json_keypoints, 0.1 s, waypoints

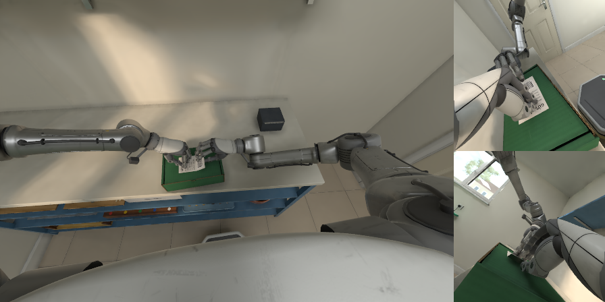R 477 46 909, -3 82 -57, -2 57 82, 25, tips 15 28 134, 25 68 136, 6 69 136, -12 69 131. L 472 126 892, -9 -11 -99, -3 99 -11, 0, tips 18 -46 131, 26 -54 136, 6 -51 132, -11 -56 131. Base. Head -8 56. Camera 125 -9 1478, 55 -8 -83, -14 -99 0
{"right": {"points": [480.1, -53.2, 977.4, 477.4, 32.8, 890.8, 476.5, 58.3, 927.7], "thumb": [14.8, 27.5, 134.1], "index": [24.8, 68.3, 135.7], "middle": [6.1, 68.9, 135.9], "ring": [-11.7, 68.6, 131.2]}, "left": {"points": [482.7, 139.2, 1011.0, 472.0, 135.7, 891.1, 472.6, 115.8, 893.2], "thumb": [18.1, -46.0, 131.2], "index": [26.0, -54.5, 135.7], "middle": [5.7, -50.5, 132.4], "ring": [-11.0, -55.8, 130.9]}, "base": [0.0, 0.0, 0.000], "head": [-0.140, 0.979]}

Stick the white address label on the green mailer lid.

{"right": {"points": [481.1, -60.2, 979.7, 478.9, 26.3, 893.9, 478.1, 50.4, 928.6], "thumb": [15.3, 29.9, 133.3], "index": [24.7, 68.0, 135.7], "middle": [6.1, 68.9, 135.0], "ring": [-11.7, 68.8, 131.2]}, "left": {"points": [482.9, 142.5, 1004.7, 470.3, 138.0, 885.0, 471.0, 118.2, 887.3], "thumb": [17.5, -45.7, 131.4], "index": [26.3, -56.4, 136.0], "middle": [6.1, -54.0, 135.2], "ring": [-11.1, -54.8, 131.2]}, "base": [0.4, -0.1, 0.000], "head": [-0.140, 0.976]}
